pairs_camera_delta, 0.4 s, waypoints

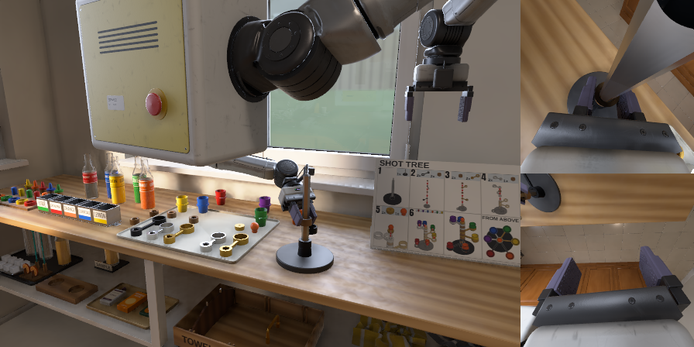R 374 -124 746, 1 97 23, 96 6 -27, 94. L 131 129 1009, 28 73 -62, -94 8 -33, 35. Base. Camera 1294, 0 -97 -23

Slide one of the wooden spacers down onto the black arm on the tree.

R: position x=+0 y=+0 z=+0 | L: position x=+1 y=+40 z=+10 rotation rx=-0.1 ry=+0.0 rz=+0.0 grip=-2 | base forward=+0 left=+0 turn_left=+0.0
